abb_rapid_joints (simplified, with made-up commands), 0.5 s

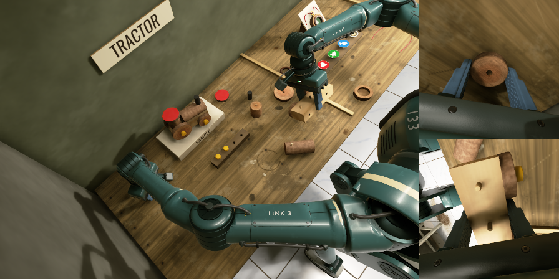R joints 83 20 -84 97 -75 100 -12, 361 -33 115, -36 -1 -93, 93 2 -36, 47. L joints 87 48 -111 44 -77 69 -157, 567 511 14, 6 5 -100, -49 87 1, 50. Torso joints 345. Base. Camera 140 469 827, 45 -24 -86, -68 -72 -16
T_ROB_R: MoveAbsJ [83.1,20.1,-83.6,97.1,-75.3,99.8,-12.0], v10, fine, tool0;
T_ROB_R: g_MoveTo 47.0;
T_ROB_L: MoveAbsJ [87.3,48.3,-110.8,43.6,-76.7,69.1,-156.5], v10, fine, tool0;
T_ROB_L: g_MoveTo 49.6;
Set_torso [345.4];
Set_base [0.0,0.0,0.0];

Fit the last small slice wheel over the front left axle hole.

T_ROB_R: MoveAbsJ [79.2,24.5,-80.5,94.6,-65.2,97.4,-0.6], v40, fine, tool0;
T_ROB_R: g_MoveTo 37.0;
T_ROB_L: MoveAbsJ [91.9,51.2,-111.3,50.7,-78.9,71.8,-152.3], v80, fine, tool0;
T_ROB_L: g_MoveTo 39.8;
Set_base [-0.2,0.0,0.0];
